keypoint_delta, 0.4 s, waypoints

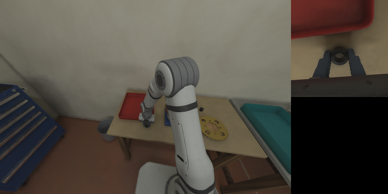R 10 682 421, 0 100 0, 99 0 -15, 31. Base. Head 10 42. Camera 703, 0 67 74, 100 0 0

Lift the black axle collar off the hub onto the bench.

R500504500530500495470500505 B500500500 E499500
